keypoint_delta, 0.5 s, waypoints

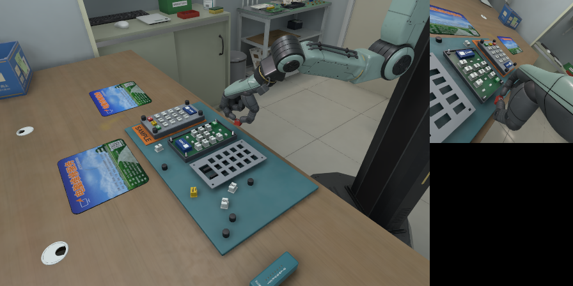R 62 465 699, 0 100 0, -82 0 58, 5, tips 22 38 128, 25 71 130, 8 53 79, -13 49 71. Base. Camera 522, -2 62 78, 100 2 0

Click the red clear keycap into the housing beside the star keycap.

R492497493497500513497500486t501505498i500496499m500501498r500502497 B500500500
